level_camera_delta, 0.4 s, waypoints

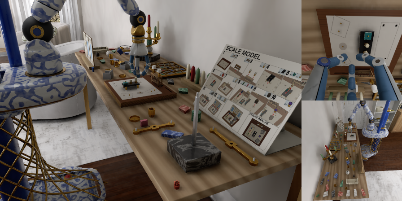R -58 357 1137, 0 100 0, 11 0 99, 26, tips 0 -21 147, 18 11 147, -18 11 147. Base. Camera 1231, 0 40 92, 100 0 0

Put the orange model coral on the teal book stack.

R558522361500500500499t500500500i500500500m500500500 B500500500
